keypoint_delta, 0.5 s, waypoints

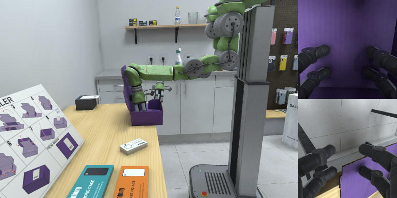R 50 405 1360, -14 81 -56, 11 -55 -83, 32, tips 18 -24 147, 18 24 147, -18 24 146, -18 -24 147. L -48 383 1045, 15 99 0, 2 0 -100, 49, tips 19 33 146, 18 -33 146, -18 -32 147, -18 33 147. Base. Camera 404, -1 26 97, 100 4 0

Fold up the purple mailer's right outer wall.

R496472490506492485510494495t500500500i500500500m500499501r500500500 L501514500506498496505498505t500501500i500500500m500491502r500499501 B500500500
